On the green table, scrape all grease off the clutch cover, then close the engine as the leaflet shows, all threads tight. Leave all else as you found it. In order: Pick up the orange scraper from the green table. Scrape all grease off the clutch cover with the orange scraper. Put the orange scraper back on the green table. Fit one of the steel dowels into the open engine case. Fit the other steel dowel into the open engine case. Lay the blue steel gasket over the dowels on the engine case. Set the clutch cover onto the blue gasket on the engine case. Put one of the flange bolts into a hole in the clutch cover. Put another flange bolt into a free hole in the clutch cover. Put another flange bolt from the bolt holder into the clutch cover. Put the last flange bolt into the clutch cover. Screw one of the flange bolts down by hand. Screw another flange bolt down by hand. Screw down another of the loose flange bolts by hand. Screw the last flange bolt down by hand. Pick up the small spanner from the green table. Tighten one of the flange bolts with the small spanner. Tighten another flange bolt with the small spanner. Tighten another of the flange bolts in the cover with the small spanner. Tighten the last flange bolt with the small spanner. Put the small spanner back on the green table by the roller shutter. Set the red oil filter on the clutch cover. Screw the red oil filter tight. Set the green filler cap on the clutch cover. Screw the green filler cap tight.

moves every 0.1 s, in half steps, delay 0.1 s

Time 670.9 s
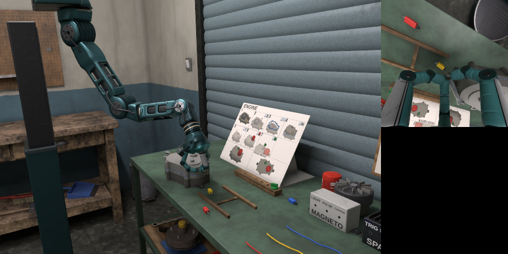C514 R504606512512599509464496593007t500492634i519511638m495503635e431548548

R465500514500532502500i482485487
R467500516500532502500i481485487
R469500518500532500500i481485487
R469500520500532502500i481485487
R471500521500532502500i481485487
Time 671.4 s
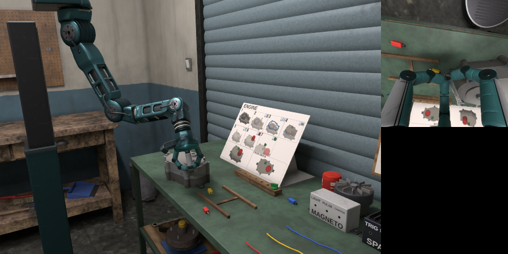C514 R495606516514599505495496600007t500492634i519511638m495503635e425552553

R471500523500532502500i481485487
R473500523500532500500i481485487
R477498521500526500500i481485487
R487500513502514502500i481485487
R494500504i481485487
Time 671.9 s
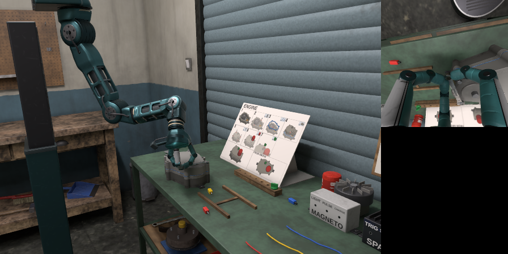C514 R489606521515599500524496597007t500492634i519511638m495503635e421554557

Ri481485487
Ri481485487
R500498498i481485487
R504496494500496500500i481485487
R505494488500494500500i481485487
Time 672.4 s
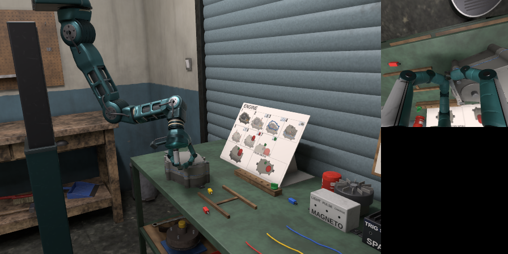C514 R489606521514599501524496597007t500492634i519511638m495503635e422554557

R499496484i481485487
R493498484i482485487
R489498485i482485487
R489496485i482485487
R489494487t500510491i482485488m515492484
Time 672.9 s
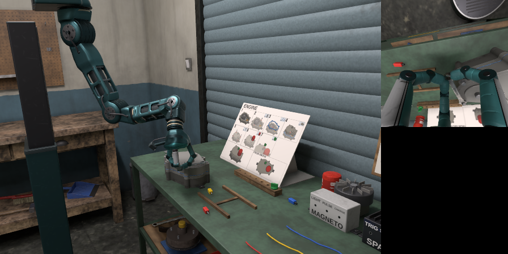C514 R488606517514599501522496598006t500492634i519511637m496503635e421554555

R499494486500494498500i482485488m515492484
R519496477500478498500i482485488m515492484
R538498468500462500500i482485488m515492484
R548500468500456500500i482485488m515492484
R551500472498454498500i482485488m515492484
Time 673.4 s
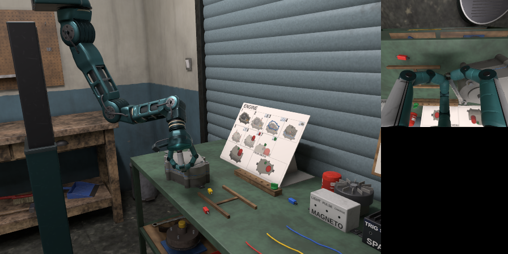C514 R492605511514599504502495600006t500492634i519511637m496503635e423553552

R551498477498454498500i482485488m515492484
R553498481500454500500i482485488m515492484
R555498485500454500500i482485488m515492484
R556500491500456498500i482485488m515492484
R556500497500456498500i482485488m515492484
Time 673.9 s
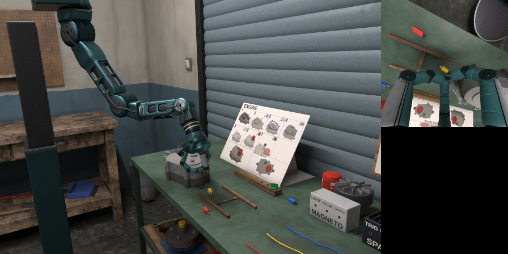C514 R506605506510599509460495591006t500492634i519511637m496503635e433546546

R556498501500454498500i482485488m515492484
R556498505500454498500i482485488m515492484
R548498508500460498500i482485488m515492484
R528498505500478498500i482485488m515492484
Ri482485488m515492484
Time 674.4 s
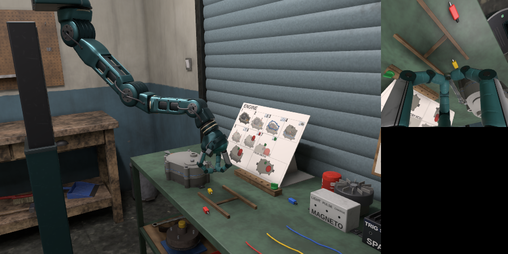C514 R521605506506599513428496569006t500492634i519511637m496503635e446534539

Ri482485488m515492484
Ri482485488m515492484
Ri482485488m515492484
Ri482485488m515492484
Ri482485488m515492484
Ri482485488m515492484
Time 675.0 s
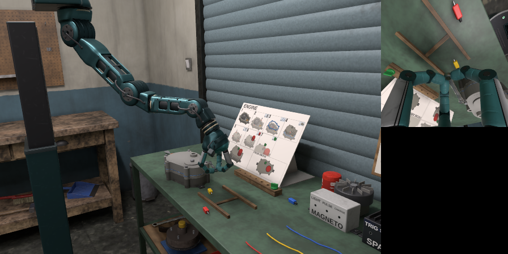C514 R520605506507599513428496569006t500492634i519511637m496503635e445534539

R500500502i482485488m515492484
R500504506500498500500i482485488m515492484
R500506510i482485488m515492484
R500506510502498502500i482485488m515492484
R500504510i482485488m515492484
R498500510i482485488m515492484
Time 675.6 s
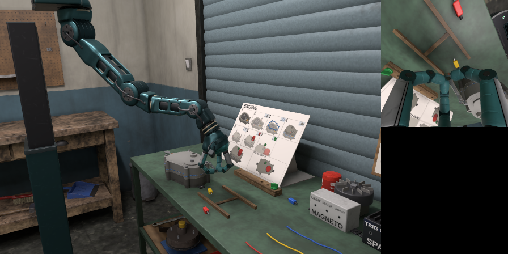C514 R521606508506599513427495568006t500492634i519511637m496503635e446534540

R494500510i482485488m515492484
R494498508i482485488m515492484
R494500510i482485488m515492484
R494500510i482485488m515492484
R496500510i482485488m515492484
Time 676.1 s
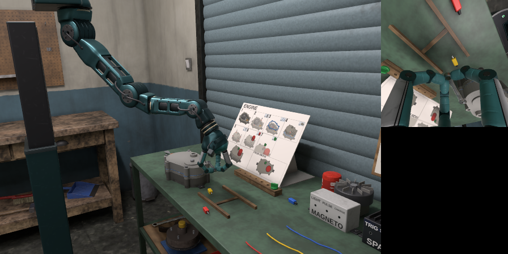C514 R520606511506599514427495568006t500492634i519511637m496503635e444536542

R496500508i482485488m515492484
R496500508i482485488
Ri482485488
R498500504i482485488
Ri482485488
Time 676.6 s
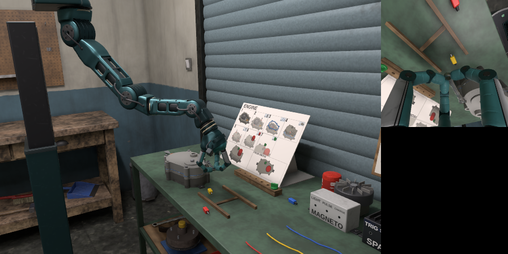C514 R519606512506599513427495568006t500492634i519511637m496503635e443538543

Ri482485488
Ri482485488
R498500504i482485488
R494502502i482485488
R490502500t500509492i482485487
R480502499500510500500i482485487
R468504498500524500500i482485487
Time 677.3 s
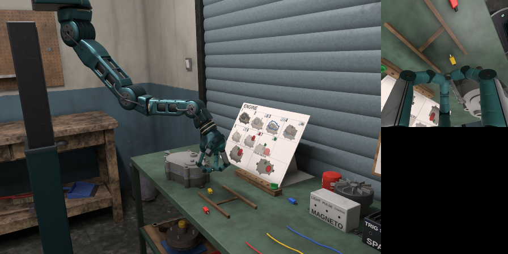C514 R518606512506599514427495568007t500492634i519511637m496503635e442539543

R462504498500532500500i482485487
R460502500500534500500i482485487
R460502504500536502500i482485487
R460502506500536502500i482485487
R462502510500534502500i482485487
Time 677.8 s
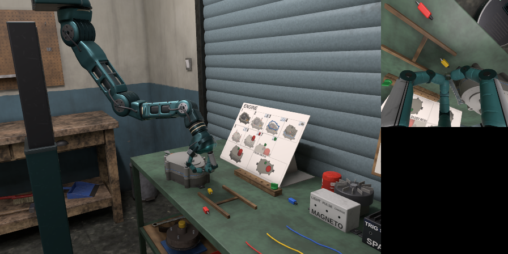C514 R509607511510599511449496586007t500492634i519511638m496503635e434546547

R463500512500534502500i482485487
R463500514500534500500i482485487
R463500516500534500500i482485487
R465500520500534502500i482485487
R465502522500534502500i482485487
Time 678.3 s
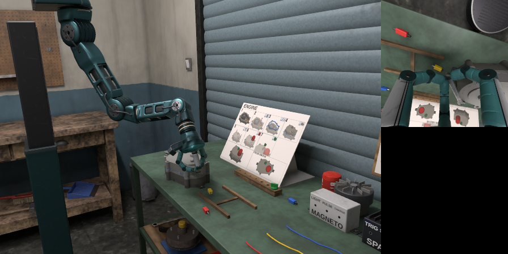C514 R500606513514599507480496598007t500492634i519511637m495503635e427551551

R465502524500534502500i482485487
R467500526500534502500i482485487
R469500528500534502500i482485487
R471502529502534502500i482485487
R479502523502524502500i482485487
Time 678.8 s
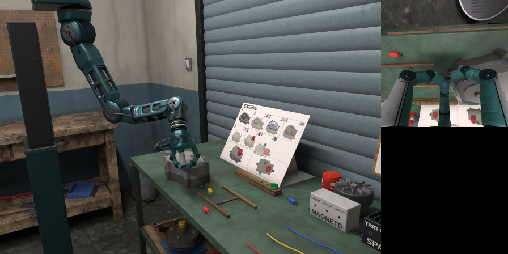C514 R492606519515599502512496599007t500492634i519511637m495503635e422554556

Ri482485487
R496500506i482485487
Ri482485487
Ri482485487
R500498502500496502500i482485487
R506496498500490502500i482485487
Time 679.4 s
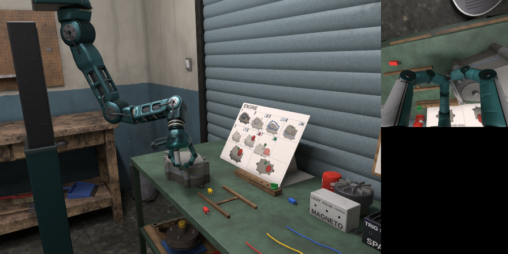C514 R489607521515599501524495597007t500492634i519511638m495503635e422554557

R504496492500490502500i482485487
R497498488i482485487
R489500485i482485487
R485498481i482485487
R485496481i482485487
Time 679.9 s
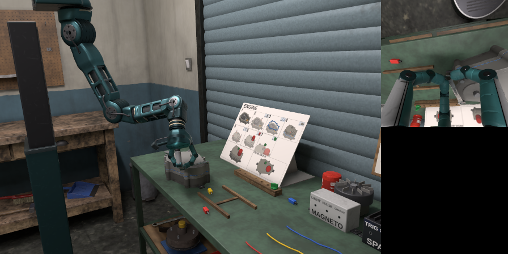C514 R490606519514599502519496598007t500492634i519511638m495503635e422554556

R491494484i482485487
R509494482500486500500t500511491i482485488
R533496472500466500500i482485488
R547500470500456500500t500510491i482485488
R551500472500454498500i482485488
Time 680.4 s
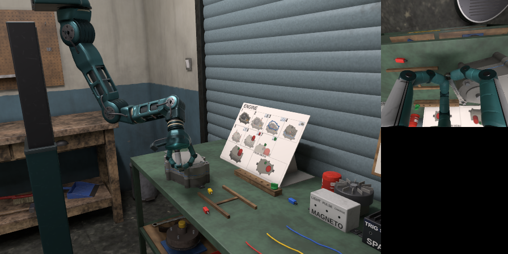C514 R490605513513599503508495600006t500492634i519511637m496503635e423553553

R551500475500454498500i482485488
R551498479500454498500i482485488
R553498485500456498500i482485488
R556500491500456498500i482485488
R558500497500454500500i482485488
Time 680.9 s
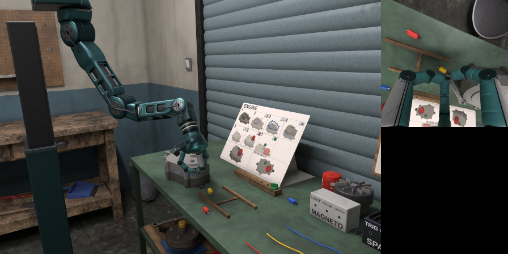C514 R504605507511599509465495594006t500492634i519511637m496503635e432547546

R556498499500454500500i482485488
R556498505500454498500i482485488
R555500509502456498500i482485488
R538498508502468498500i482485487
Ri482485487
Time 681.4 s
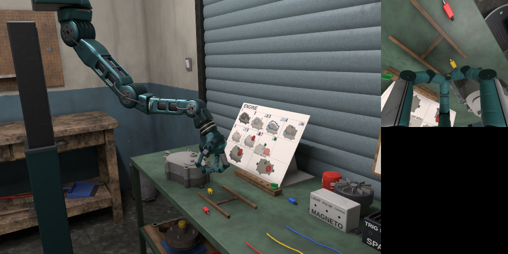C514 R519605508506599513430494571006t500492634i519511637m496503635e445535540

Ri482485487
Ri482485487
Ri482485488
Ri482485488
Ri482485488
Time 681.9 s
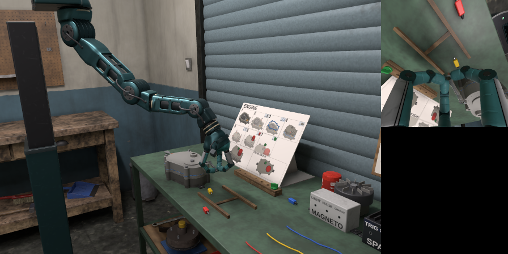C514 R521605508506599514426495567006t500492634i519511637m496503635e446533539

Ri482485488
Ri482485488
R500502502500500498500i482485488
R500504502500500496500i482485488
R498504504500500496500i482485488
R496502506i482485488
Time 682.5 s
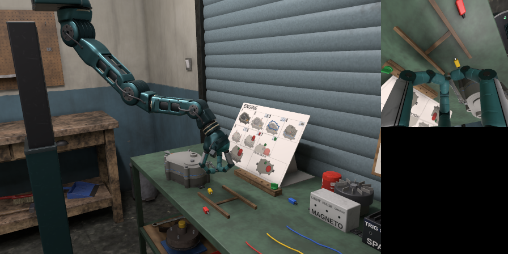C514 R521606508507599514426496567006t500492634i519511637m496503635e446534540

R496500510i482485488
R494500510i482485488
R494500510i482485488
R496500508t500511490i482485487
R496500508t500510491i482485488
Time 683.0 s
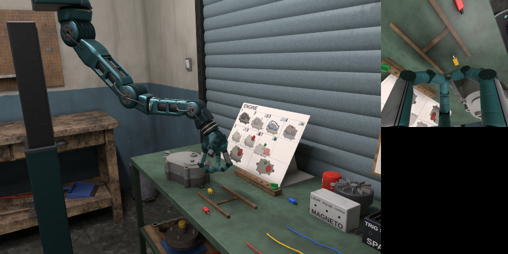C514 R520606511508599514426497567006t500492634i519511637m496503635e443537541

R494500510i482485488
R494500508i482485488
R496500506t500511490i482485487
Ri482485487
Ri482485488
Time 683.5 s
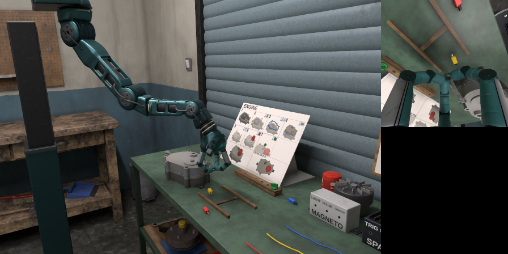C514 R519606512508599514426497567006t500492634i519511637m496503635e442539543

Ri482485488
Ri482485488
Ri482485488
R496500500i482485488
R490502498i482485488
R480502495500508500500i482485487
R470504495500522500500t500509492i482485487
R460504496500532500500i482485487
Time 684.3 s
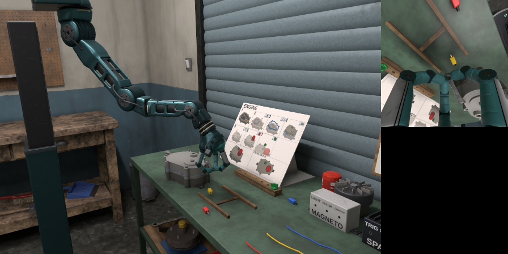C514 R518606512509599514427497568007t500492634i519511638m495503635e440540543

R456502498500534502500i482485487
R456502500500532502500i482485487
R456502502500532502500i482485487
R456502506500534502500i482485487
R458502508500534502500i482485487m515492483
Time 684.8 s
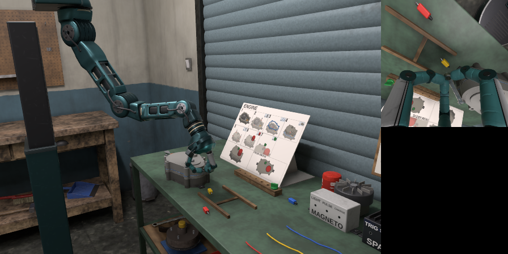C514 R509606511513599511450497587007t500492634i519511637m495503635e432547547

R456502510500532502500i482485487
R457502514500532502500t500511491i482485488m515492484
R457502516500534502500i482485488
R459502518500534502500i482485488
R459502522500532502500t500510491i482485488
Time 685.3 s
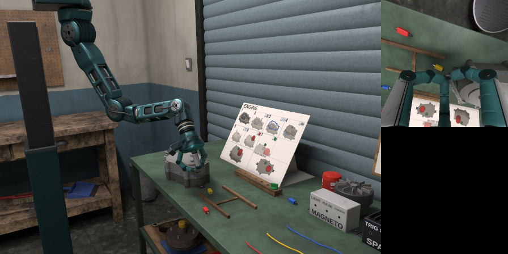C514 R499606514516599506483497598007t500492634i519511637m495503635e425552553

R461502524500532502500i482485488
R469502520502524502500i482485488
Ri482485488
Ri482485488
Ri482485488
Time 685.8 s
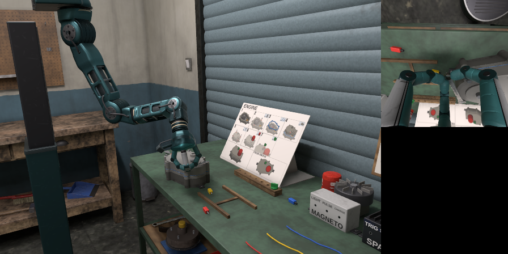C514 R494606517517598503503497600007t500492634i519511637m495503635e422554555

Ri482485488
R488502509500502502500i482485488
R485502511500506502500i482485488
R481502513500510500500i482485488
R481502515500510500500i482485488
R481502515500510502500i482485488
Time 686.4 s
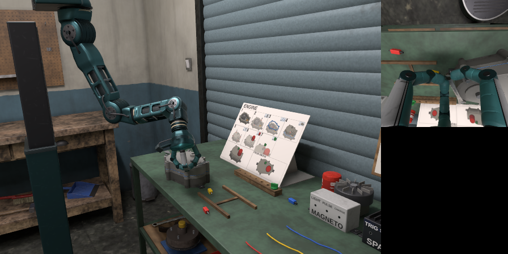C514 R493607518518598502508497600007t500492634i519511637m495503635e421554556

R481502515500510502500i482485488
R481502515500510502500i482485488
R481502517500508502500i482485488
R483502517500508502500i482485488
R483502517502510502500i482485488
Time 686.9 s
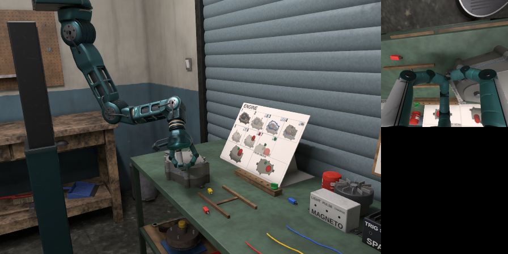C514 R491607519517598500516497599007t500492634i519511637m495503635e420555557

R483502517502510502500i482485488
R485502515500506502500i482485488
R487502513i482485488
Ri482485488
Ri482485488
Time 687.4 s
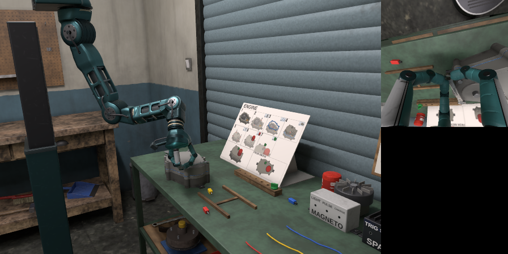C514 R489607521517599499523497597007t500492634i519511637m495503635e420555557

Ri482485488
R494500504502496502500i482485488
R498498500502492502500i482485488
R496496494502492502500t500509492i482485487m515492483
R490498490i482485487m515492483
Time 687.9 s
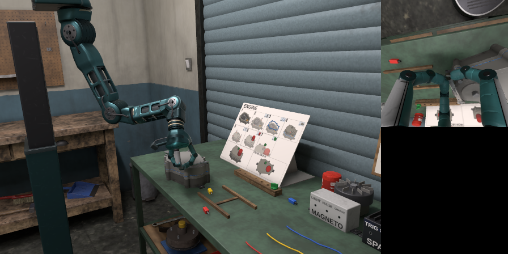C514 R490606521516599501520496598007t500492634i519511638m495503635e421555557

R485498485i482485487
R479498479t500511491i482485488m516491483
R475494475i482485488m516491483
R477492473i482485488
R497492470500486500500t500509492i482485487
